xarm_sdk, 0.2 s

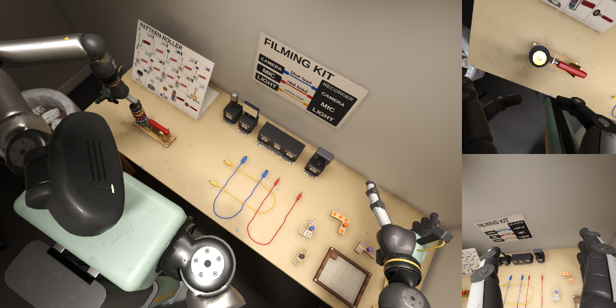R 398 -536 601, 92 9 -39, 2 -98 -20, 126, tips 0 -75 145, 23 74 147, 0 74 147, -23 74 147. L 401 381 242, 0 0 -100, 26 -97 0, 48, tips 0 33 129, 23 -103 129, 0 -32 130, -23 -102 129. Base. Camera 64 -264 1217, 36 17 -92, 52 -86 4
right.set_servo_cartesian([398.0, -535.7, 600.7, -153.3, -64.2, -23.4])
right.set_gripper_position(850)
right.move_thumb(0.0, -75.3, 145.1)
right.move_index(23.0, 73.6, 146.7)
right.move_middle(0.0, 73.6, 146.7)
right.move_ring(-23.0, 73.6, 146.7)
left.set_servo_cartesian([401.1, 381.2, 241.6, 179.9, -0.2, 15.1])
left.set_gripper_position(323)
left.move_thumb(0.0, 33.4, 129.1)
left.move_index(23.0, -102.6, 129.2)
left.move_middle(0.0, -32.2, 130.3)
left.move_ring(-23.0, -102.4, 129.2)
base.move(0.0, 0.0, 0.0)

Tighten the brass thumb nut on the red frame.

right.set_servo_cartesian([399.3, -535.5, 600.4, -153.3, -64.2, -23.3])
left.set_servo_cartesian([393.0, 377.2, 246.9, 179.9, 0.2, 15.1])
left.move_thumb(0.0, 33.2, 129.1)
left.move_index(23.0, -102.3, 129.7)
left.move_middle(0.0, -32.6, 130.3)
left.move_ring(-23.0, -102.0, 129.8)
base.move(-0.1, 0.0, 0.0)
